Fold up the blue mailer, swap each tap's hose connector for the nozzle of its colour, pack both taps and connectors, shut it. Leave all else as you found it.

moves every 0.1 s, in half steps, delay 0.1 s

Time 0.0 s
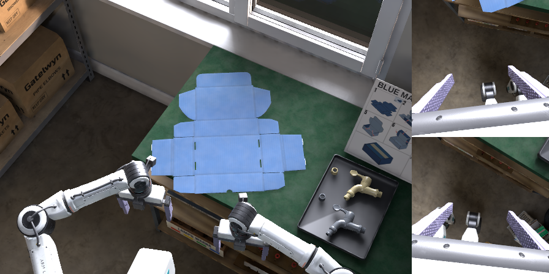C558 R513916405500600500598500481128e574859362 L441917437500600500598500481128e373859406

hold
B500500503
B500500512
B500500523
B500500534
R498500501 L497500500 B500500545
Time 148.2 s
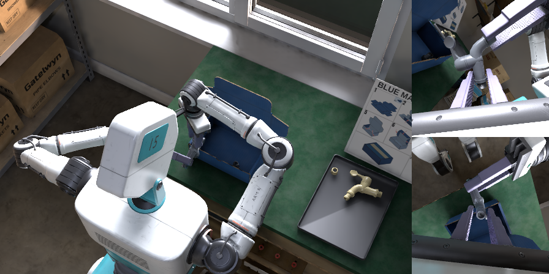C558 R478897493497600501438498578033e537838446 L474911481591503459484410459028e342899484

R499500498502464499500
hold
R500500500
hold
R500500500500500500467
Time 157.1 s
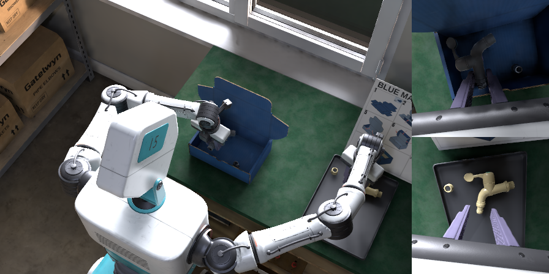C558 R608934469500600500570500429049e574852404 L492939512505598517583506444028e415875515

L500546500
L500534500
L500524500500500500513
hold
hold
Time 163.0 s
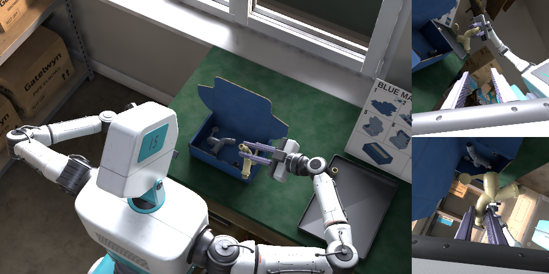C558 R513902489417530547459526412025e577871383 L460911489587500451478410462050e338889487

R400488518496504532500e480578524
R401488517495504534500e473584527
R401488517495504534500e464588529
R401488517496504532500e454594528
R429490514498504524500e461572521
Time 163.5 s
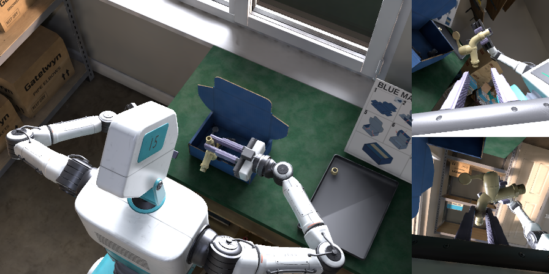C558 R485898494413505549451507413025e571892390 L460911489587500451478410462050e338889487

R472496505498502511500
R497500500
hold
R500500500
L500500500500500500497
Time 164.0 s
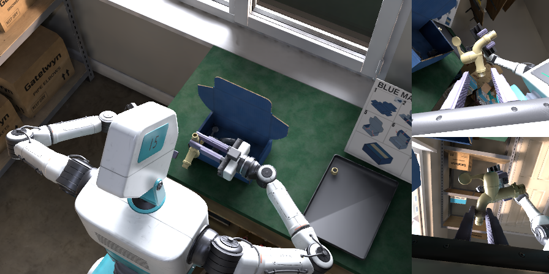C558 R476897495414496551449500414025e565902393 L460911489587500451478410462050e338889487

L515500489501496502500
L538496475500492503494e503520490
L549496469500490503500e507534485
L548498475502488503492e507532485
L540498481502490503500e509530489
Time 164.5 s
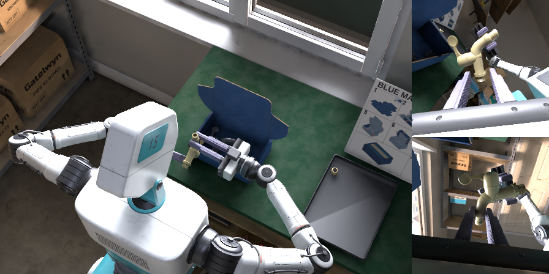C558 R476897495414496551449500414025e565901393 L468911483590502456482410460042e339893485

L531500485e514532492
L520500490e512524496
hold
L502500499
L500500500500500500460
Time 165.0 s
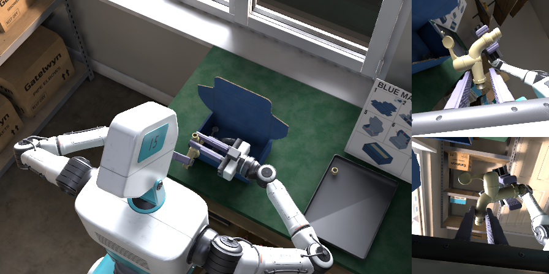C558 R476897495414496551449500414025e565901393 L474911481591503459484410459042e342900483

L500500500500500500460
L500500500500500500460
L500500500500500500461
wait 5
R500502500500500500517
hold
